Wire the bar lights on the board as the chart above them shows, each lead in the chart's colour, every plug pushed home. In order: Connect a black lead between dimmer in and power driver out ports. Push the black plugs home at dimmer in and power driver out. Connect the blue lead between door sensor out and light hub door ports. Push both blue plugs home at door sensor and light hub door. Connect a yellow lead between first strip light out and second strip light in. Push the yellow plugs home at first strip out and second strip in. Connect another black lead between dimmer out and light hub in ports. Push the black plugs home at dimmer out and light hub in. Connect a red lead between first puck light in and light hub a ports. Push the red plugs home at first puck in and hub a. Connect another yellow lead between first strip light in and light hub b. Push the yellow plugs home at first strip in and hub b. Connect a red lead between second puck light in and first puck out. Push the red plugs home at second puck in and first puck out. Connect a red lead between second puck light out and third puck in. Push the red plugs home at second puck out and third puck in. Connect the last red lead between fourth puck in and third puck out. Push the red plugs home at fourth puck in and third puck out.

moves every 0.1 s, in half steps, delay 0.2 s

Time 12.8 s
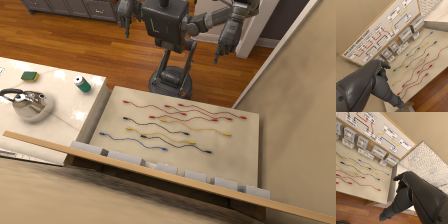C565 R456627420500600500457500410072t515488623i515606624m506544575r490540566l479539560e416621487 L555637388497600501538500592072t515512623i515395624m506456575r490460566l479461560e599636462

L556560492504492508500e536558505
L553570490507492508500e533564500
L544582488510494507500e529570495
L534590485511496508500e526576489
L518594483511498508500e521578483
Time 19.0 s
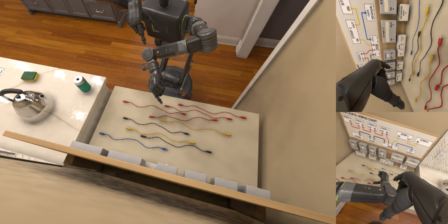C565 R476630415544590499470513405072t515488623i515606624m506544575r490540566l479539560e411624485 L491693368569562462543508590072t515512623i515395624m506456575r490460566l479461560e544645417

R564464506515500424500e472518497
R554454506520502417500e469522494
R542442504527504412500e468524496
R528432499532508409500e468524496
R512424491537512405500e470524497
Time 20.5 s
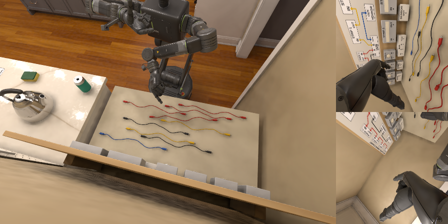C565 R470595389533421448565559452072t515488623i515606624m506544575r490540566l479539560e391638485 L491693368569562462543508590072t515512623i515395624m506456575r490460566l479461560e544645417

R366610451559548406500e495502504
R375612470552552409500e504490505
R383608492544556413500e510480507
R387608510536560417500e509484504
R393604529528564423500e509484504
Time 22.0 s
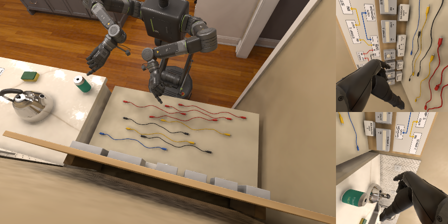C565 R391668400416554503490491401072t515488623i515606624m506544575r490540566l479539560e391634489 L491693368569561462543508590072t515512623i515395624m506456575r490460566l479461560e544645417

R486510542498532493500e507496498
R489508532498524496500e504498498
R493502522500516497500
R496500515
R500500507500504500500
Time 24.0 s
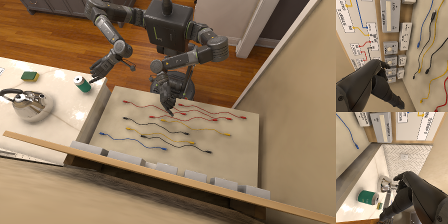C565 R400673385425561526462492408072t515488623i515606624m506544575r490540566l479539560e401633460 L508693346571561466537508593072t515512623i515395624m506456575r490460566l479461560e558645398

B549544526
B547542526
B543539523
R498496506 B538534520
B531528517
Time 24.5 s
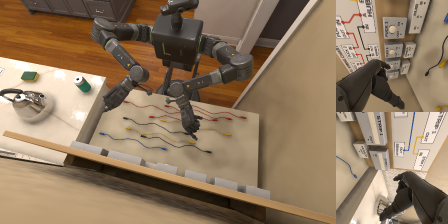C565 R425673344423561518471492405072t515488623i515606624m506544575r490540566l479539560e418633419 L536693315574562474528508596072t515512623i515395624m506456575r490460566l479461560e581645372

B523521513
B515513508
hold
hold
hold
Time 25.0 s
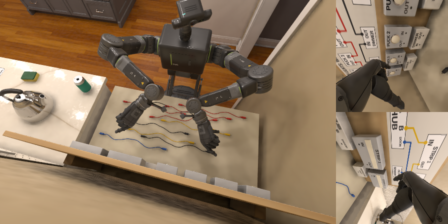C565 R441673321422561514476492403072t515488623i515606624m506544575r490540566l479539560e430633396 L554693299576562478522508597072t515512623i515395624m506456575r490460566l479461560e595644358

hold
hold
hold
hold
hold
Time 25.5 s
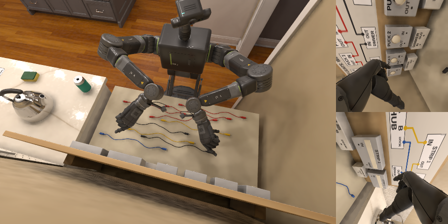C565 R441673321422561514476492403072t515488623i515606624m506544575r490540566l479539560e430633395 L553693299576561478522508597072t515512623i515395624m506456575r490460566l479461560e595645358

hold
hold
hold
hold
hold
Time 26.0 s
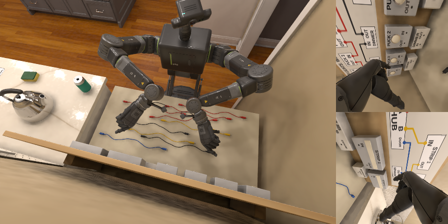C565 R441673321422561514477492403072t515488623i515606624m506544575r490540566l479539560e430633395 L554693299576561478522508597072t515512623i515395624m506456575r490460566l479461560e595645358

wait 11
R502502501 L499500502i500502501
R509520502t500506501i500495501 L499512502t500494502i500512502
R518542503500500497500t500511501i500489501 L499528502500500503500t500489501i500517501
R522568504499500494500t500512501i500488501 L499548502501502506500t500489501i500514500
R525586504t500513500i500487500 L499560502t500489500i500510500
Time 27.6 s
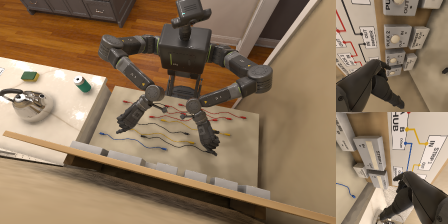C565 R442676321422562514476492403066t515491624i515602625m506544575r490540566l479539560e431633395 L553694299576562478522508597065t515509624i515403626m506456575r490460566l479461560e595645357

R525598504498500496500t500512500i500486500e509538469 L499568502502500504500t500489500i500511500
R524602505498500496500t500513500i500487500e514538468 L496570502502500504500t500488500i500513500
R521600506t500513500i500487500 L496568502t500489500i500512500
R519600505498500496500t500512500i500488500 L498570503500502503500t500490500i500512500e491532486
R518600503499500494500t500509500i500488500 L499570502499502504500t500490500i500511500e492530487
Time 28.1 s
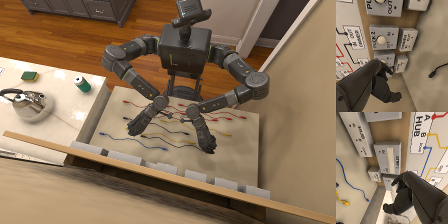C565 R448699321425565513476492403036t515511624i515580625m506544575r490540566l479539560e432642388 L553711298573565478522507597035t515490625i515423625m506456575r490460566l479461560e595653354

R518602503t500508500i500490500 L499570502501502506500t500491500i500505500
R518602503500500497500t500509500i500496500 L499570502t500490500i500504500
R515600504498500496500t500502500 L499570502500500503500t500499500
R510586503t501510498i501488497m500500498r500500499l500501499 L499560502499500504500t501490497i502514496m500500498r500500498l500500498
R508572503498500496500t500501500i500498500m500499500r499500500l500501500e499562484 L499550502501500506500t500498500i500501500m500500499r499500500l500500499
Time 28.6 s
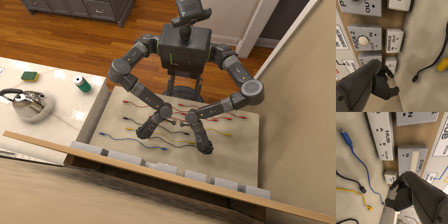C565 R453725322427567513476492403014t515526625i516566625m506544575r490540566l479539560e435655380 L553729298571567478523507597015t515476625i515435626m506457575r490460566l479461560e593661351

R503552502498500496500t500507499i500495499m500499500e496552489 L500536503t499496500e498516496
R500534503t502521493i503483493m500500498r500501498l500500498 L500526503500502503500t499499501m500500501r500500501
R499516502500500497500t500502500i500499500m500501500r501500500l500499500 L498510503t501489497i502510497m500500499r500500499
Rt499494502i498508503r500500501 Lt500499500i499499500m500500501r501500500l501500501
Rm500500502
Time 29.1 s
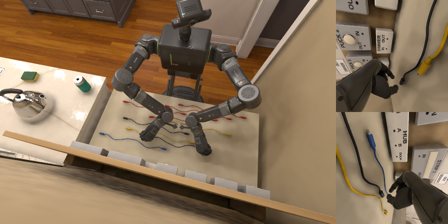C565 R454740322429569512475492403000t516540621i517552621m506543573r490540565l479540559e436668376 L552740298569569478524508597009t515471624i516437625m506456574r490460566l478461559e592668349

Ri499506501 Lm500500501r500500501
hold
Rt500499500 Li500499500
hold
R499496504 L500498500
hold
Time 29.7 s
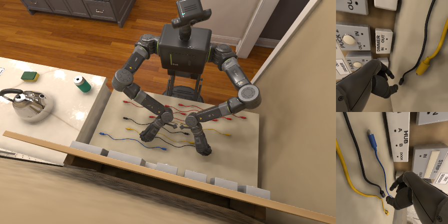C565 R454740322429569512475492403008t515530624i515563625m506544575r490540566l478539560e436669376 L552740298568569477524508597009t515470624i515437625m506456575r490460566l479461560e592668349

hold
hold
R499512494503502512500t500502500i500499500 L499510502498496489500
R500526490506504522500t500505499i500497499m500500498r500500498l500501498 L499524502496494479500
R502532491504502518500t500501500i499500500m500500499r501500500l500501500 L496532502496496482500
R500526497t500504499i500497499m500500498r500500499l501500499 L499526502
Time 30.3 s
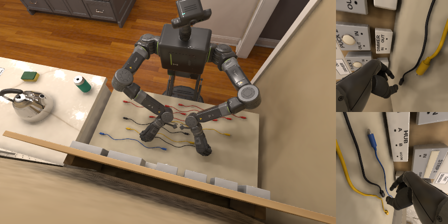C565 R454741322427568513475492404008t515530624i515563625m506544575r490540566l478539560e437669376 L553741298570568478523508597009t515471624i515437625m506456575r490460566l479461560e591669348

R500518503i500498500m500500497r500501498l501500498 L499516504500500497500
R499514504500500500500r500500497 L499510504
Rm500500497r500500497l500500498
Rt505498501i500502501m500500502r500500502l500500502
Rt506498501m500499503r500500502l500500502
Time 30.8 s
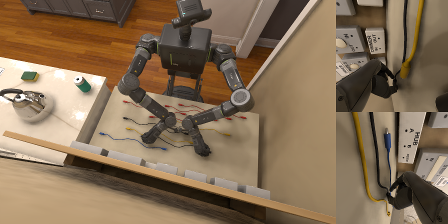C565 R455746321422561515474492404003t510534623i516560625m506544571r490541563l479539557e442675373 L553747298576561478522508597009t514470624i515437625m506456575r490460566l479461560e585674347

Rt503499500i500501500m500500504r500500503l500500503 Lt503497500i500502500
Rt502503500i500496499m499500500r500500499l501500500 Lt503495500i500504500
Rm500500497r500500498l500500498
Rt502503500r500500497 Lt503495500i501505500
Rm500500497l500500498 Lt502495500i500505500
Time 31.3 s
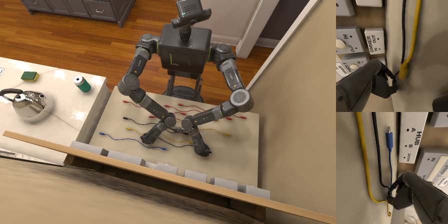C565 R454747320422561516474492404003t513533624i516561625m506543574r490540565l479539559e442675373 L552747298576561478522507597007t512470624i515438625m506457575r490460566l479461560e585674347

Rt502503499m500500498r500501498l500501498 Lt502495500
Rm500500498 Lt502498499i500502499
Lt503495498i501505498m500500498r500500498l500500498
Lm500500497r500500497
R500494503500498500500t503503500 L499494502t503494499i501506499m500500497r500500497l500500497
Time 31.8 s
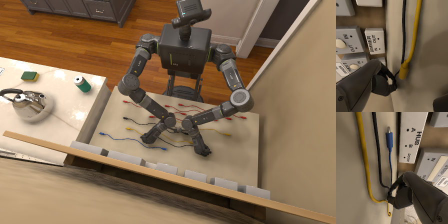C565 R454747320422561516474492404002t513534624i516559625m506544569r490541561l478540555e442675373 L552747298576561478522507597003t513467625i516442626m506457575r490460566l479461560e585674347

R500488503498496499500 L499490502m500500497r500500497
R503478502498494499500 L499478502499502502500
R505466504497492498500 L499466502t500495499m500500497r500499498l500499498e509476504
R510452503497486498500t499503499i500497499r500500499 L494450498499504502500e508466506
R518442503495480496500 L489440494500506500500e507460508
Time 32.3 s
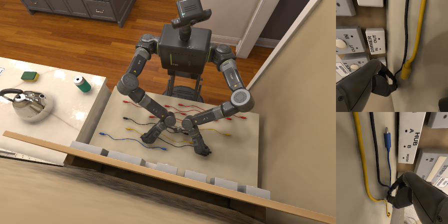C565 R455745320422561513477492403002t515534624i516559625m507544569r490541561l478540555e441674374 L552746298576561478522508597002t515466624i516443626m506456570r490460562l479461557e586673347

R529434502495470496500 L483434489500510500500
R536432502494464495500e468466519 L481432483500512500500
R536438502492462494500 L479438479499514502500
R532446501492464494500 L480444480499512502500
R522454501494468495500 L487454488499510502500
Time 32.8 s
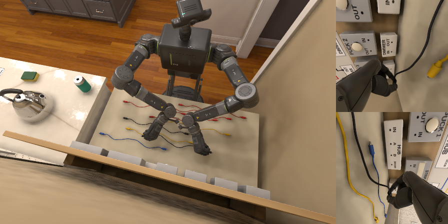C565 R460731320423564495497488401002t514535624i516559625m507544569r490541560l478540555e436663377 L549732295574562473529508595002t514467625i516443626m506456568r490459561l478460555e588664349

R512464504495476496500 L492464494499508502500
R504480505497486498500 L497480500
L499490502
hold
R500498500
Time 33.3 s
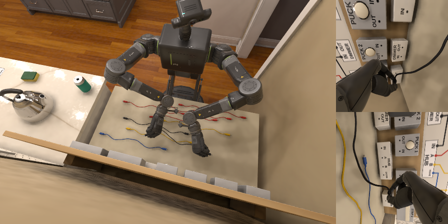C565 R466722319429566474520483404002t514535624i516559625m507544569r490541560l478540555e429657382 L546722292570562466536509593002t514467625i516443626m506456568r490459561l478460555e590659351

hold
hold
R514488498498494499500 L498488496500510500500
R532478491497486498500 L496478489499520502500
R555470484495476494500 L498470483499528504500
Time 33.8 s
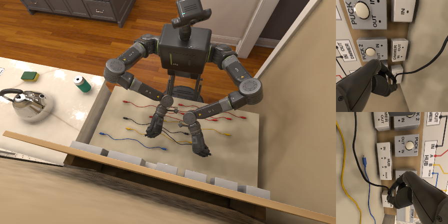C565 R466722319430566473520483404002t514535624i516559625m507544569r490541560l478540555e428657382 L546722292570562466536509593002t514467625i516443626m506456568r490459561l478460555e590659351

R571470479493472492500e518488496 L499470482499534504500e550486520
R582474475492470491500e524492491 L506474479498540506500e559492525
R587482471490468493500e528502486 L512482484498542506500e568498529
R590492468492468491500e529512482 L521490486498540506500
R589500465492468491500e533520480 L524498488498540506500e579530532
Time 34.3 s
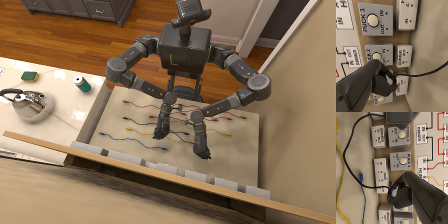C565 R480716314439567458537477410002t514534624i516559625m507544569r490541560l478540555e432655381 L546716287558564450558511581002t514467625i516443626m506456568r490459561l478460555e601656355

R592508462492468491500e534528478 L528506489498540506500e583544536
R593512460492468491500e537534478 L533510490498540506500e580544541
R590520461492468491500e537540478 L536518489498540506500e568536539
R586522457492468491500e536546479 L538520489498540506500
R581530456493468490500e537548481 L538528489499540504500
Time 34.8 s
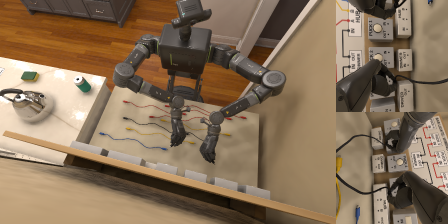C565 R504717303458567439558469425002t514534624i516559625m507544569r490541560l478540555e441660376 L551717282534565433581515556002t514467625i516443626m506456568r490459561l478460555e620663364

R577532455494468491500 L540530487499540504500
R571536453496468492500 L539534485498540506500
R565538451495466494500 L540536480498540506500
R556538452496466495500e527582491 L540538477498540506500
R548540451495468496500e525596497 L538536473498540506500e488520483
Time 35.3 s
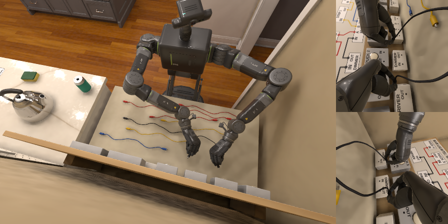C565 R526724291481566428574461445002t514534624i516559625m507544569r490541560l478540555e450672372 L560724278507565425595519525002t514467625i516443626m506456568r490459561l478460555e631668372

R535540451497468498500e527592501 L533536470498540506500e481538473
R522540451497468498500e535578504 L530536467499538504500e469550464
R510532460497474498500e536556505 L524532468499534504500
R500524470497480500500e535538504 L518524473499528504500
R496516479497484500500 L510514480499520502500
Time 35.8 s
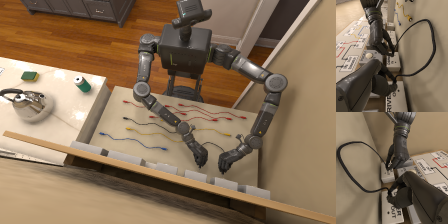C565 R539734278504565424585458468002t514534624i516559625m507543569r490541560l478540555e458691371 L569734271478564426597524491002t514467625i516443626m506456568r490459561l478460555e628675367

R494508488498488499500 L504506488499512502500
R495502496 L501500496
L500500500
L499496502
hold
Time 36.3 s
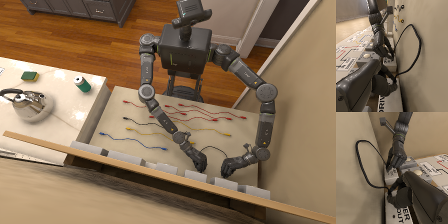C565 R539739273513564424588458480002t514534624i516559625m507543569r490541560l478540555e463696371 L572739266465563431594526476002t514467625i516443626m506456568r490459561l478460555e620681361

hold
hold
R499498502499508502500 L497496500501498498500t500494498i501505498
R500496503499514502500t500505499i501496499m500500499l501500499 L497494500501496498500t499492498i501507498m500500499r500499499
R501496506497518500500t500506498i501495499m500501498r499501499 L496494499501496498500r500499498l500500499
R499494504497518500500r499501498l500500498e507508500 L496494499500496500500t500492498i501507498m500500498l500500498
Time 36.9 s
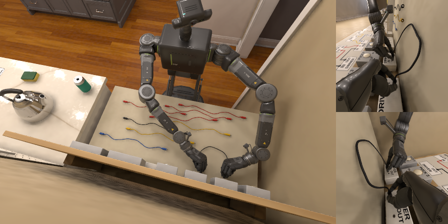C565 R539739272510564424588458477002t514534624i516559625m507544569r490541560l478540555e463697371 L572739265466563430594526477002t513467624i516443626m506456568r490459561l478460555e620681361

R496496499m500500498 L495496496i501507497r500500498e496508499
R496494495500506500500t500505499 L495496494500498500500e494514495
R494496491500502500500 L496498492
R496496492 L495498494
R494496491 L496496492t502491498i501507498m500499499
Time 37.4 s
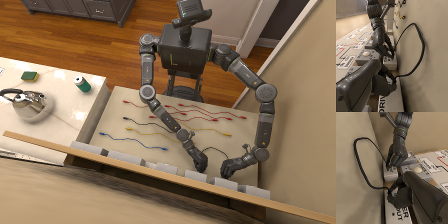C565 R539739272502563423585458468001t513535624i516559625m507544566r490542559l478540553e464698372 L571738264467564430594526480001t512466624i516443625m506456566r490458558l478460553e620682360

R494498491t501507498i501494498m500501499r500500499l501501499 L496496489t502490497i501508497m500499498r499499499l500499499
R493498492t501508497i501493497m500501498r500501498 L493496492t501491498i501507498
Rt502504499i500496499l500501499 Lt500490497i501509497r500499499
Ri499500500 Lt500488497i501510497m500500499r500499499l501500499
Lt500487496i502511496
